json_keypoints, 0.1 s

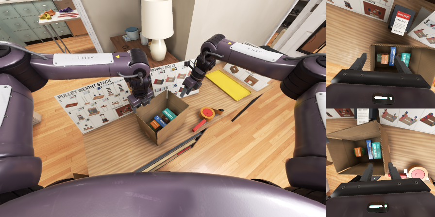R 578 -126 276, -4 30 -95, 64 -73 -26, 45. L 491 122 270, 16 13 -98, 66 -75 0, 82. Base. Head 0 54. Camera 130 3 749, 58 0 -81, 0 -100 0
{"right": {"points": [582.4, -162.3, 390.0, 557.3, -102.5, 283.9, 598.6, -149.8, 267.4]}, "left": {"points": [472.1, 106.1, 387.1, 524.5, 83.7, 269.8, 457.0, 160.4, 269.4]}, "base": [0.0, 0.0, 0.000], "head": [0.002, 0.944]}

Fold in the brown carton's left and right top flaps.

{"right": {"points": [582.0, -163.9, 390.0, 557.1, -103.7, 284.1, 598.3, -151.0, 267.4]}, "left": {"points": [471.6, 104.7, 387.4, 524.1, 82.5, 270.0, 456.6, 159.3, 269.9]}, "base": [-2.2, 9.0, -0.002], "head": [-0.001, 0.943]}
